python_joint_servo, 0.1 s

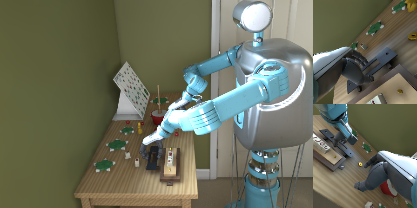R joints 73 17 -86 119 31 -102 92, 427 -8 112, 0 0 -100, 100 1 0, 38, tips 15 11 124, 15 83 125, 6 44 74. L joints 86 36 -109 101 34 -61 89, 537 150 26, 0 0 -100, -100 -1 0, 37, tips 15 -19 124, 23 -71 125, 7 -71 125. Torso joints 299. Base. Camera 373 1208 729, 11 -92 -38, -99 -9 -7
right.servo_j([1.281, 0.299, -1.495, 2.069, 0.536, -1.775, 1.601])
right.gripper.move(0.038)
right.move_thumb(0.015, 0.011, 0.124)
right.move_index(0.015, 0.083, 0.125)
right.move_middle(0.006, 0.044, 0.074)
left.servo_j([1.500, 0.622, -1.896, 1.769, 0.597, -1.061, 1.561])
left.gripper.move(0.037)
left.move_thumb(0.015, -0.019, 0.124)
left.move_index(0.023, -0.071, 0.125)
left.move_middle(0.007, -0.071, 0.125)
torso.move(0.299)
base.move(0.000, 0.000, 0.000)

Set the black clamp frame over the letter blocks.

left.servo_j([1.538, 0.641, -1.875, 1.810, 0.643, -1.093, 1.535])
left.gripper.move(0.022)
left.move_thumb(0.016, -0.034, 0.122)
left.move_index(0.023, -0.063, 0.123)
left.move_middle(0.006, -0.063, 0.122)
base.move(0.000, 0.000, 0.001)
